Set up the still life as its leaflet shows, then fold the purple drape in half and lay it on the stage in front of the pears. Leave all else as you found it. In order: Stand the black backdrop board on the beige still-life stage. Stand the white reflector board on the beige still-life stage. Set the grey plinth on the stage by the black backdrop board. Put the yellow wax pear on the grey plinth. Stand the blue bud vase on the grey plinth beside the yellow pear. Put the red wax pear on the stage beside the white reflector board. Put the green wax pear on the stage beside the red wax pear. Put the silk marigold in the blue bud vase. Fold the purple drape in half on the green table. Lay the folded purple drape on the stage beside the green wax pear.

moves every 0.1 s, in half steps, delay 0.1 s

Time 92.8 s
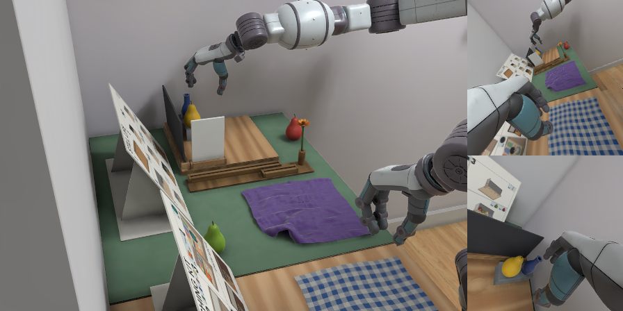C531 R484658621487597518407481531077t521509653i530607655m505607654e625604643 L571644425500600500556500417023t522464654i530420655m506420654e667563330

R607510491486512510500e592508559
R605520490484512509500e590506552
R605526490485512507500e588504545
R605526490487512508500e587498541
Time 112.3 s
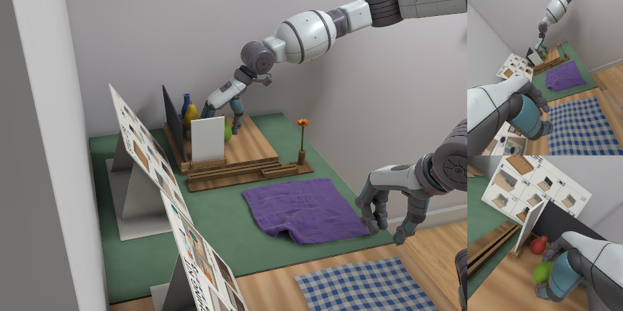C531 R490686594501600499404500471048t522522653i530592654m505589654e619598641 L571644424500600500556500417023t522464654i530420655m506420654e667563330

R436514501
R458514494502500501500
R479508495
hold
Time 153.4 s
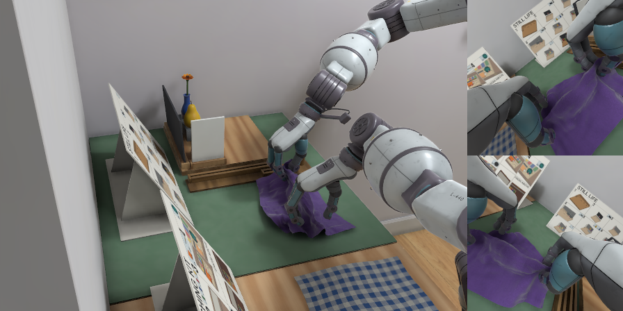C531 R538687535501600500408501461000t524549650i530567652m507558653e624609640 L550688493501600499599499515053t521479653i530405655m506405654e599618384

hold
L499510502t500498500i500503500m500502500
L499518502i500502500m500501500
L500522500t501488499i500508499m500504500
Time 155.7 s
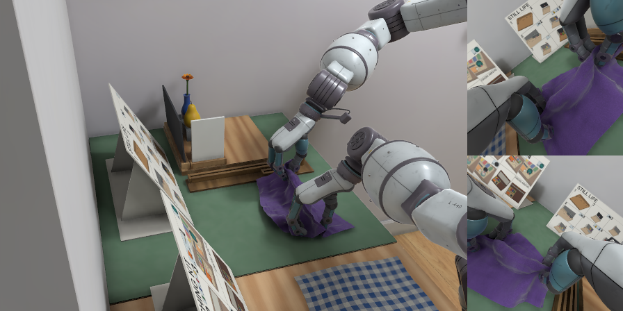C531 R538687535501600500408501461000t524549650i530567652m507558653e624609640 L550697493501600500599499515034t521471654i530416654m506417654e600621386

L501504498i500504500m500504500
Lt500501500i500504500m500504500
Li500505500m500504500
L503506499i500506500m500504501
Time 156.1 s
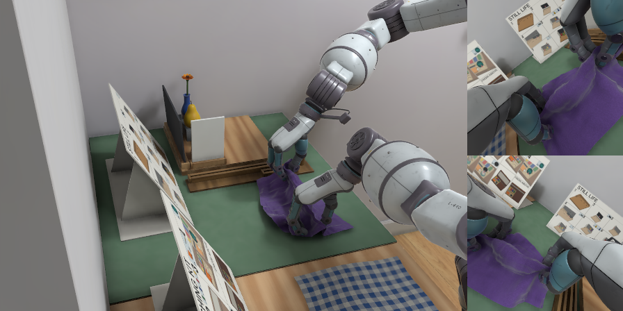C531 R538687535501600500408501461000t524549650i530567652m507558653e624609640 L549697493500600500599500515030t521471653i530419655m506422654e600621386

Li500507499m500504500
Li500508499m500505500
Li500503499m500506499
Lm500505500
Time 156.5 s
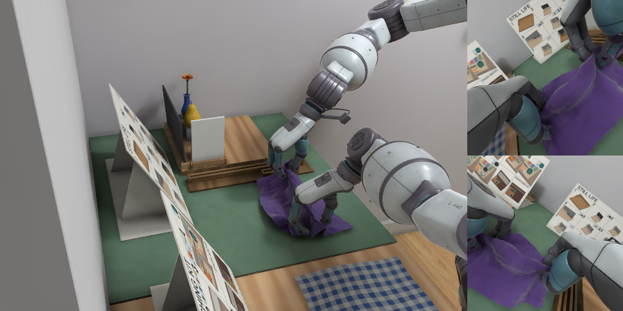C531 R538687535501600500408501461000t524549650i530567652m507558653e624609640 L549697493499600500599500515027t521472653i530422655m506427655e600621386

L504504501m500505500
L502504501m500504500
Lm500505500
Lm500505500
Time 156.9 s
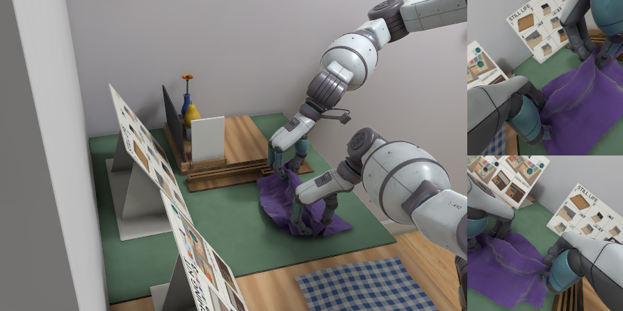C531 R538687535501600500408501461000t524549650i530567652m507558653e624609640 L549697493500600500599500515024t521472653i530421655m506433654e600622386

Lm500505500
Lt501493500i500505499m500501499
Lt502481496i500513496m500504497
Lt503470492i500520493m500507495
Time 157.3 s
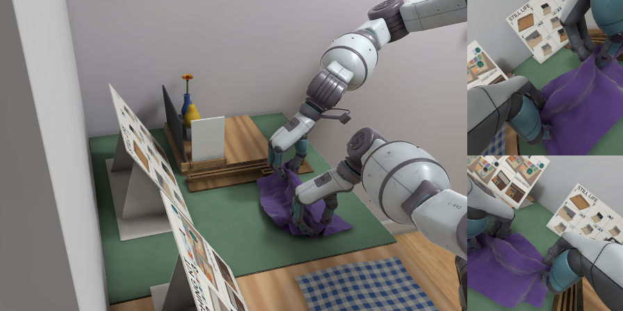C531 R538687535501600500408501461000t524549650i530567652m507558653e624609640 L549697493500600500599500515018t521469653i530423655m506438654e600622386

L503504499t503471491i499520493m501509496
L500502500m501507497
L500504500t502483494m501507498
L500504500t502481493i500513495m500508497
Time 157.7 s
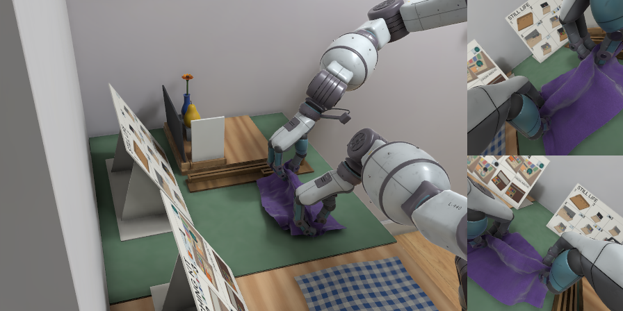C531 R538687535501600500408501461000t524549650i530567652m507558653e624609640 L550698493500600500599500515000t523453650i529434652m507441652e600622386

L500504500t502480493i500514495
L500506500t502479492i500515494
Lt502478492i500516494
hold
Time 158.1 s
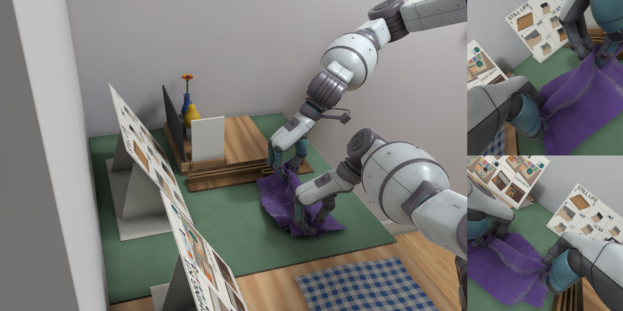C531 R538687535501600500408501461000t524549650i530567652m507558653e624609640 L549698493500600500599500515000t523454650i529435652m506443653e600622386

Lt502477491
R499500502 L502504501i498516493
hold
hold
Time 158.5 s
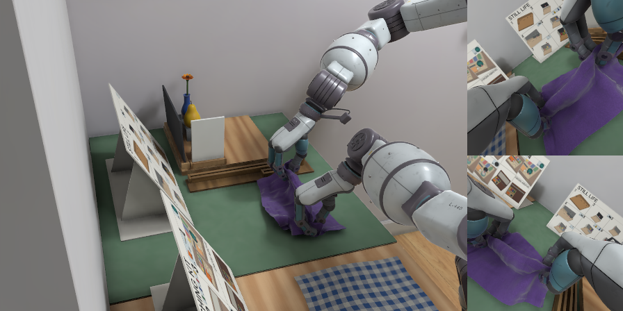C531 R538687535501600500408501461000t524549650i530567652m507558653e624609640 L550698493500600500599500515000t522454651i529435653m506444653e600622386

hold
Li501517493
hold
hold
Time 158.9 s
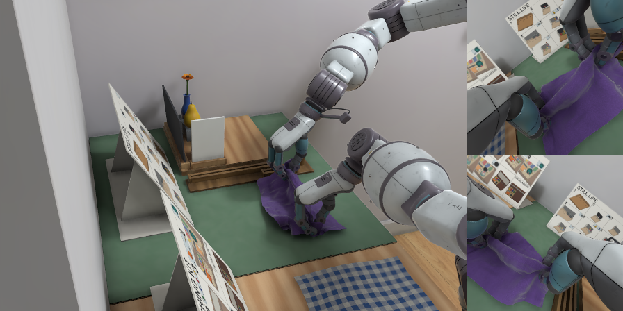C531 R538687535501600500408501461000t524549650i530567652m507558653e624609640 L550698493500600500599500515000t523454651i529435653m506444653e600622386

Lt502476490
L500502500
L500492500
L500480500
L498468499
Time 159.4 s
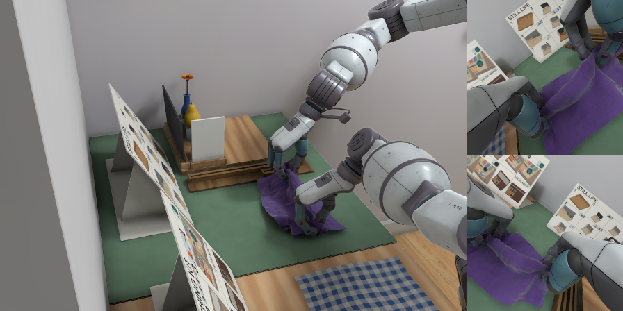C531 R538687535501600500408501461000t524549650i530567652m507558653e624609640 L550697493500600500599500515000t523454651i529435653m506444653e600621385

L500466500
L500466500
L500466500e491482497
L499466502
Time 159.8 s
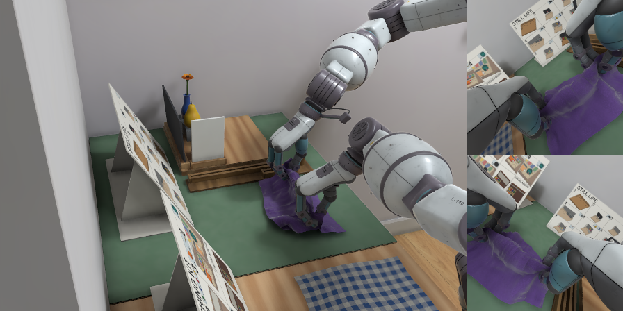C531 R538687535501600500408501461000t524549650i530567652m507558653e624609640 L550690493500600500599500515000t523454651i529435653m506444653e600619384

L497470501
L500484500
hold
hold
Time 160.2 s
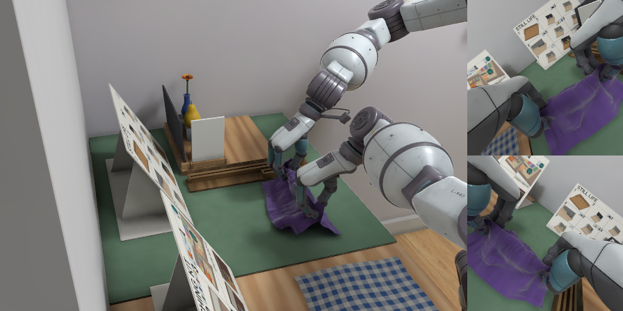C531 R538687535501600500408501461000t524549650i530567652m507558653e624609640 L549684493500600500599500515000t523454651i529435653m506444653e598617384

hold
R500486500 L500488500
R500470500e494480506 L500472500
R500450500 L499452502
